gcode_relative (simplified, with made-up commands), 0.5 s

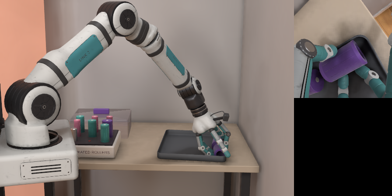R 700 241 30, 40 -14 -90, -85 31 -43, 41, tips 0 -28 147, 101 -33 139, 16 23 147, -16 23 147, -103 -33 138. Base. Camera 84 -1135 554, 24 95 -22, 97 -25 0

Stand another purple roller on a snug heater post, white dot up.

G91 G1 X-28.9 Y8.5 Z3.1 A0.1 B0.5 C0.0 S25.9
M100 (index) 2.4 -1.2 -2.2
M100 (middle) 1.1 -1.0 0.0
M100 (ring) -0.2 -1.1 -0.7
M100 (little) 1.0 0.2 1.1
